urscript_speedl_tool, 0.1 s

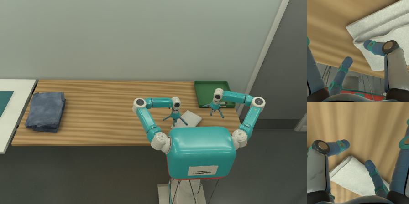R 560 1533 1412, 0 100 0, -62 0 -78, 40, tips 0 -27 123, 92 0 112, 0 26 123, -94 0 110. L 243 1577 1324, 6 99 -15, 32 12 94, 30, tips 0 22 124, 96 0 108, 0 -22 123, -96 0 108. Base. Camera 1643, 3 71 70, 100 -4 0

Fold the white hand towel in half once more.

speedl(in_tool([0.000, 0.000, 0.000, 0.00, 0.00, 0.00]), a=5) # right
rq_move(175) # right
set_thumb([0.000, 0.000, 0.000]) # right
set_index([0.000, 0.000, 0.000]) # right
set_middle([0.000, 0.000, 0.000]) # right
set_ring([0.000, 0.000, 0.000]) # right
speedl(in_tool([-0.019, -0.012, 0.005, -0.09, 0.26, 0.63]), a=5) # left
rq_move(194) # left
set_thumb([0.000, 0.000, 0.000]) # left
set_index([0.000, 0.000, 0.000]) # left
set_middle([0.000, 0.000, 0.000]) # left
set_ring([0.000, 0.000, 0.000]) # left
set_base([0.000, 0.000, 0.00])
